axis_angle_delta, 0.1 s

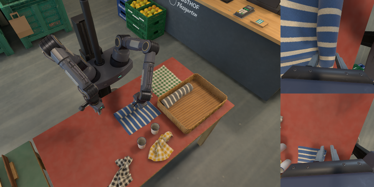R 419 -267 172, 1 0 -100, -97 -25 -1, 20. L 453 25 38, -43 1 -90, -90 1 43, 51. Base. Camera 1085 -428 1216, -47 36 -80, 62 78 -1

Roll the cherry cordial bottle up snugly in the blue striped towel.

left position: 0.4 0.0 -0.2; rotation: 0.00 1.00 0.00 7.1; gripper: 4.1
base: 0.0 0.0 0.0
